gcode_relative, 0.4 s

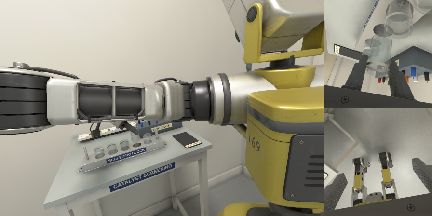R 383 -125 279, 0 0 -100, 0 -100 0, 110. L 209 433 105, 48 -45 -76, 68 73 0, 35. Base. Camera -318 195 346, 94 19 -27, 17 -98 -11

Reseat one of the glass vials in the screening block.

T2 G91 G1 X-0.1 Y0.7 Z-6.8 A-0.7 B-0.7 C-0.1 S27.2
